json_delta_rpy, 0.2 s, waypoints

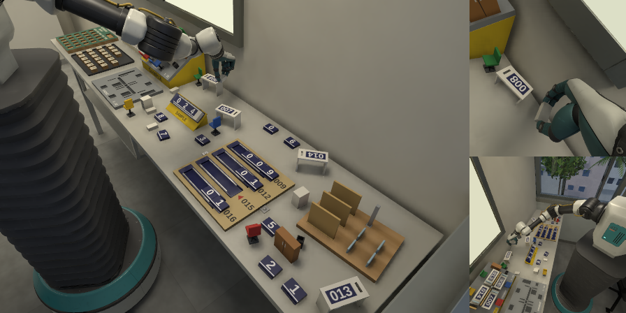R 347 -653 128, 1 0 -100, 85 -53 1, 35, tips 16 23 124, 23 73 125, 7 73 125, -10 43 56, -22 42 51. Base. Camera -837 -611 754, 73 -6 -68, -9 -100 -1

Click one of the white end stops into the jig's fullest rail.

{"arm": {"position": {"x": 2.4, "y": 0.6, "z": -0.7}, "rotation": {"roll": 0.0, "pitch": 0.1, "yaw": -0.1}, "grip": 0.21, "thumb": {"thumb_x": 4.2, "thumb_y": 41.0, "thumb_z": -18.0}, "index": {"index_x": -1.8, "index_y": -22.2, "index_z": -6.1}, "middle": {"middle_x": -1.0, "middle_y": -20.9, "middle_z": -8.0}, "ring": {"ring_x": -0.1, "ring_y": 0.2, "ring_z": -0.2}, "little": {"little_x": 0.4, "little_y": 0.0, "little_z": 0.0}}, "base": {"forward": -9.6, "left": -5.3, "turn_left": -1.3}}
